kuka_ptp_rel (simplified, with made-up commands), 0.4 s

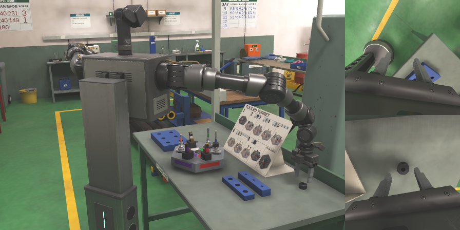R joints 79 76 -127 61 -45 18 -65, 331 -746 54, 0 0 -100, -52 -86 1, 58. L joints 108 55 -120 110 -73 5 -142, 470 400 232, 0 0 -100, 96 -27 0, 58. Torso joints 898. Base. Camera -1162 -922 751, 84 48 -27, 49 -87 -2

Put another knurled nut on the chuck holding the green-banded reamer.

R: PTP_REL {A1 -1.90, A2 -0.94, A3 -0.07, A4 -1.44, A5 1.72, A6 1.06, A7 0.52}
L: PTP_REL {A1 -0.01, A2 -0.06, A3 0.00, A4 -0.09, A5 0.00, A6 0.04, A7 -0.03}
